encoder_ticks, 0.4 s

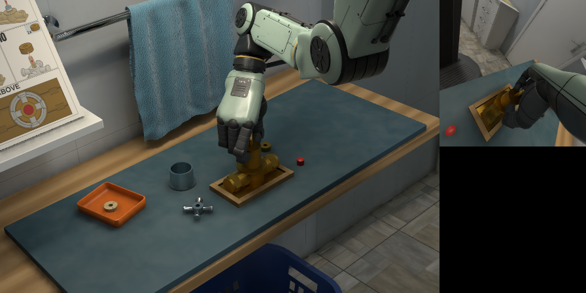R joints 38 21 63 26 -110 -132, 449 -198 85, 0 0 -100, -14 99 0, 20, tips 23 28 129, 23 81 130, 8 53 88, -13 49 78. Torso joints 786. Camera -98 792 814, 45 -72 -53, -87 -50 -6
2480,2284,2766,2348,797,542,20,23,28,129,23,81,130,8,53,88,-13,49,78,786

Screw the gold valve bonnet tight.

2499,2262,2800,2382,823,624,4,24,44,124,25,67,125,8,52,81,-13,49,73,786
